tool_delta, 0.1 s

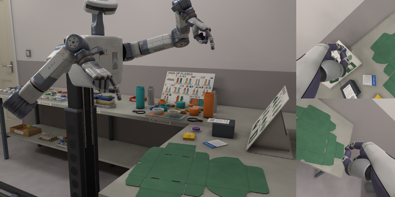R -164 188 942, 4 100 1, 82 -3 -58, 0, tips 33 78 95, 29 110 121, 6 40 64, -10 38 59, -22 37 54. L 235 6 1179, 0 100 0, -84 0 54, 0, tips 33 -78 94, 29 -110 121, 6 -40 64, -10 -38 59, -22 -37 55. Base. Camera 1280, 0 20 98, 100 0 0

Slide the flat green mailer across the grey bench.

R484549513492509511500t500500500i500501500m500500500r500499501l500500500 L500499500t500500500i500500500m500500500r500500500l500500500 B500500500
